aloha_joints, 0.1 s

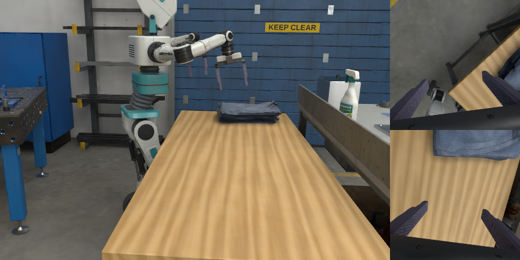R joints 124 89 -107 114 -91 98 -41, 389 -459 252, 18 -8 -98, 89 -41 20, 126. L joints 94 54 -79 111 -83 93 89, 442 211 241, 8 -13 -99, 52 -84 15, 126. Torso joints 390. Base. Camera -482 -2198 517, 34 90 -26, 94 -35 1
[1.639, 0.943, -1.387, 1.935, -1.450, 1.628, 1.562, 0.98, 2.169, 1.546, -1.875, 1.996, -1.587, 1.704, -0.709, 0.98, 0.390, 0.000, 0.000, 0.000]

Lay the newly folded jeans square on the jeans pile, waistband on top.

[1.642, 0.955, -1.384, 1.912, -1.440, 1.652, 1.500, 0.98, 2.173, 1.576, -1.859, 2.003, -1.578, 1.737, -0.723, 0.98, 0.390, 0.000, 0.000, 0.000]
